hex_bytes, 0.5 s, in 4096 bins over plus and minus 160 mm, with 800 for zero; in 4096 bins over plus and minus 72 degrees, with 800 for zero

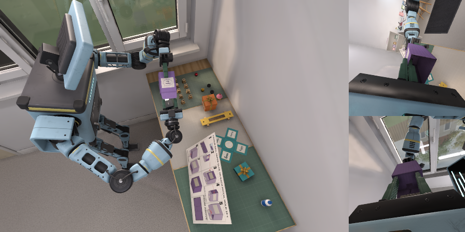R -74 744 528, -10 -37 92, -98 -10 -15, 45. L -83 673 604, 9 36 -93, -15 93 35, 0. Base. Camera 1142, -5 87 48, 100 6 0

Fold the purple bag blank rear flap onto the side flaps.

7FE7FF8028008008009707FB7FC7F1800800800FFF800800800
